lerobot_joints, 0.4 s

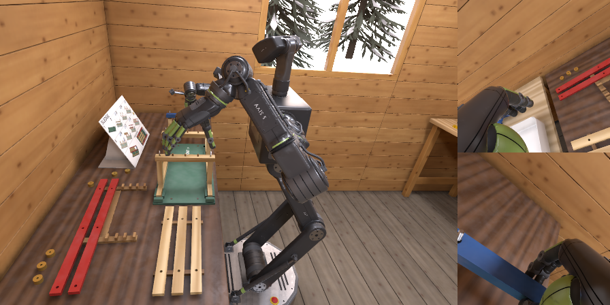R joints 24 75 -22 100 40 -105 99, 391 -571 191, -2 -1 -100, -1 -100 1, 21, tips 15 28 124, 24 64 126, 6 65 125, -10 43 56, -22 42 51. L joints 121 82 -70 113 89 -106 38, 360 399 489, 1 0 -100, -99 -17 -1, 96, tips 15 12 123, 21 -106 124, 4 -106 125, -13 -107 122, -28 -104 102. Torso joints 459. Base. Camera 348 1046 831, -12 -87 -48, -99 10 7
{"right_j1.pos": 23.9, "right_j2.pos": 75.0, "right_j3.pos": -21.6, "right_j4.pos": 100.5, "right_j5.pos": 39.9, "right_j6.pos": -105.1, "right_j7.pos": 99.1, "right_grip.pos": 22, "right_thumb_x.pos": 15.2, "right_thumb_y.pos": 27.9, "right_thumb_z.pos": 124.4, "right_index_x.pos": 24.0, "right_index_y.pos": 64.0, "right_index_z.pos": 125.8, "right_middle_x.pos": 5.9, "right_middle_y.pos": 64.7, "right_middle_z.pos": 125.3, "right_ring_x.pos": -10.1, "right_ring_y.pos": 42.9, "right_ring_z.pos": 56.0, "right_little_x.pos": -22.0, "right_little_y.pos": 42.2, "right_little_z.pos": 50.9, "left_j1.pos": 120.7, "left_j2.pos": 81.7, "left_j3.pos": -69.7, "left_j4.pos": 113.3, "left_j5.pos": 89.5, "left_j6.pos": -106.2, "left_j7.pos": 38.5, "left_grip.pos": 100, "left_thumb_x.pos": 15.1, "left_thumb_y.pos": 12.0, "left_thumb_z.pos": 123.1, "left_index_x.pos": 21.1, "left_index_y.pos": -105.7, "left_index_z.pos": 124.2, "left_middle_x.pos": 4.0, "left_middle_y.pos": -106.2, "left_middle_z.pos": 125.3, "left_ring_x.pos": -12.5, "left_ring_y.pos": -106.9, "left_ring_z.pos": 121.5, "left_little_x.pos": -28.1, "left_little_y.pos": -104.4, "left_little_z.pos": 102.2, "t1.pos": 459.3, "forward.pos": 0.0, "left.pos": 0.0, "turn_left.pos": 0.0}

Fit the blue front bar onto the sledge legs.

{"right_j1.pos": 23.0, "right_j2.pos": 74.7, "right_j3.pos": -21.8, "right_j4.pos": 100.2, "right_j5.pos": 39.5, "right_j6.pos": -104.2, "right_j7.pos": 99.6, "right_grip.pos": 8, "right_thumb_x.pos": 15.2, "right_thumb_y.pos": 28.9, "right_thumb_z.pos": 124.4, "right_index_x.pos": 24.0, "right_index_y.pos": 63.5, "right_index_z.pos": 125.8, "right_middle_x.pos": 5.9, "right_middle_y.pos": 64.7, "right_middle_z.pos": 125.3, "right_ring_x.pos": -10.2, "right_ring_y.pos": 43.2, "right_ring_z.pos": 55.9, "right_little_x.pos": -21.7, "right_little_y.pos": 42.2, "right_little_z.pos": 50.8, "left_j1.pos": 120.7, "left_j2.pos": 81.7, "left_j3.pos": -69.7, "left_j4.pos": 113.3, "left_j5.pos": 89.4, "left_j6.pos": -106.2, "left_j7.pos": 38.5, "left_grip.pos": 100, "left_thumb_x.pos": 15.1, "left_thumb_y.pos": 12.0, "left_thumb_z.pos": 123.1, "left_index_x.pos": 21.1, "left_index_y.pos": -105.6, "left_index_z.pos": 124.2, "left_middle_x.pos": 4.0, "left_middle_y.pos": -106.2, "left_middle_z.pos": 125.3, "left_ring_x.pos": -12.5, "left_ring_y.pos": -106.9, "left_ring_z.pos": 121.5, "left_little_x.pos": -28.1, "left_little_y.pos": -104.4, "left_little_z.pos": 102.2, "t1.pos": 459.3, "forward.pos": 0.0, "left.pos": 0.0, "turn_left.pos": 0.0}
